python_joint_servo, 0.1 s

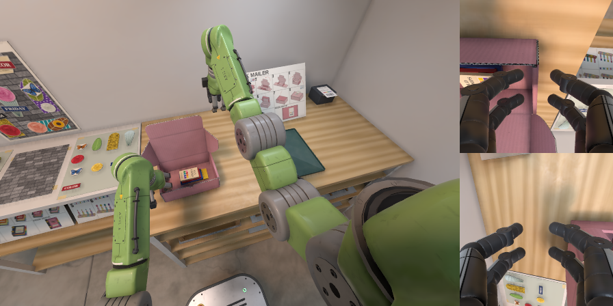R joints -2 51 49 17 133 129 -43, 723 -178 1097, 24 0 -97, -97 2 -24, 32, tips 18 -24 147, 18 24 146, -18 24 147, -18 -24 146. L joints -12 -30 81 66 34 -117 -41, 526 120 924, 37 0 -93, 2 100 1, 32, tips 19 24 147, 18 -24 147, -18 -24 146, -18 24 147. Torso joints 694. Base. Head -19 50. Camera 108 -25 1537, 61 -21 -77, -32 -95 0
right.servo_j([-0.034, 0.886, 0.854, 0.299, 2.329, 2.245, -0.754])
right.gripper.move(0.032)
right.move_thumb(0.018, -0.024, 0.147)
right.move_index(0.018, 0.024, 0.146)
right.move_middle(-0.018, 0.024, 0.147)
right.move_ring(-0.018, -0.024, 0.146)
left.servo_j([-0.218, -0.524, 1.406, 1.149, 0.600, -2.034, -0.712])
left.gripper.move(0.032)
left.move_thumb(0.019, 0.024, 0.147)
left.move_index(0.018, -0.024, 0.147)
left.move_middle(-0.018, -0.024, 0.146)
left.move_ring(-0.018, 0.024, 0.147)
torso.move(0.694)
base.move(0.000, 0.000, 0.000)
head.move(-0.329, 0.869)

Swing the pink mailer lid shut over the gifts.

right.servo_j([-0.069, 0.936, 0.799, 0.293, 2.331, 2.231, -0.722])
right.move_thumb(0.018, -0.025, 0.146)
right.move_middle(-0.018, 0.023, 0.147)
right.move_ring(-0.018, -0.023, 0.146)
left.servo_j([-0.221, -0.499, 1.367, 1.137, 0.572, -1.987, -0.723])
left.gripper.move(0.030)
left.move_thumb(0.018, 0.022, 0.147)
left.move_index(0.018, -0.022, 0.147)
left.move_ring(-0.018, 0.022, 0.147)
head.move(-0.328, 0.869)
